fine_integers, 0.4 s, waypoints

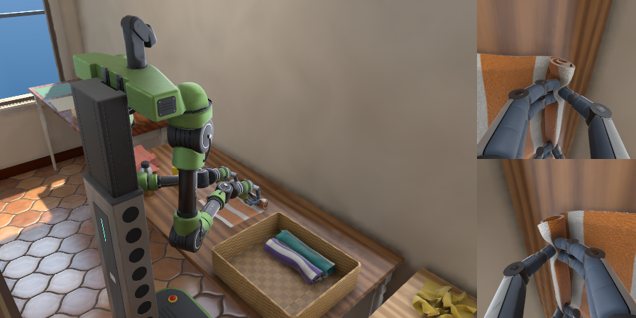R 520 -92 849, 67 -1 -75, -75 1 -67, 0, tips 0 -9 146, 12 6 146, -12 7 146. L 517 65 849, 67 0 -75, 75 0 67, 0, tips 0 11 145, 12 -4 146, -12 -5 145. Base. Camera -574 -1198 1920, 58 66 -48, 75 -66 1
51988,-9205,84943,-17847,18153,-6926,0,0,-913,14551,1151,566,14643,-1152,718,14593,51743,6530,84893,18013,17898,6841,0,0,1098,14505,1151,-407,14579,-1152,-545,14493,0,0,0

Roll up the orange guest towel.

48785,-9146,83867,-17066,17253,-7875,41,0,1586,13147,1152,-1351,13627,-1152,-1105,13698,48904,6479,83846,17169,16982,7792,35,0,-1185,13282,1152,1314,13709,-1152,953,13760,0,2,-1
